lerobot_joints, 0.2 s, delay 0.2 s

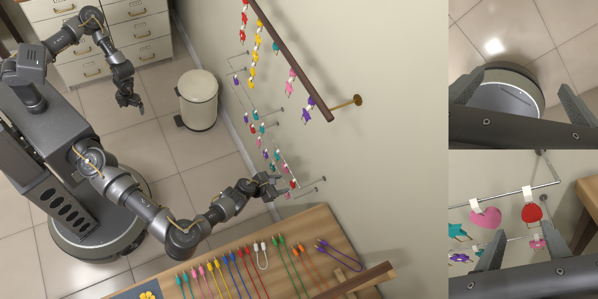R joints 110 90 -129 96 -11 -25 -78, 557 -706 789, 82 -33 -47, -37 -93 0, 53. L joints 92 12 -129 111 -52 -11 -152, 420 131 577, 0 0 -100, 39 -92 0, 110. Torso joints 528. Base. Camera -29 -882 2085, 36 30 -88, 70 -71 4
{"right_j1.pos": 110.4, "right_j2.pos": 89.9, "right_j3.pos": -129.5, "right_j4.pos": 96.0, "right_j5.pos": -11.5, "right_j6.pos": -25.3, "right_j7.pos": -78.1, "right_grip.pos": 48, "left_j1.pos": 92.1, "left_j2.pos": 11.6, "left_j3.pos": -129.5, "left_j4.pos": 110.7, "left_j5.pos": -52.2, "left_j6.pos": -10.9, "left_j7.pos": -152.4, "left_grip.pos": 100, "t1.pos": 528.0, "forward.pos": 0.0, "left.pos": 0.0, "turn_left.pos": 0.0}

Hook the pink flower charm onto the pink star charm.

{"right_j1.pos": 94.6, "right_j2.pos": 81.8, "right_j3.pos": -136.9, "right_j4.pos": 86.1, "right_j5.pos": 10.1, "right_j6.pos": -22.1, "right_j7.pos": -73.6, "right_grip.pos": 48, "left_j1.pos": 92.1, "left_j2.pos": 11.6, "left_j3.pos": -129.5, "left_j4.pos": 110.8, "left_j5.pos": -52.2, "left_j6.pos": -10.9, "left_j7.pos": -152.4, "left_grip.pos": 100, "t1.pos": 527.9, "forward.pos": 0.0, "left.pos": 0.0, "turn_left.pos": 0.0}
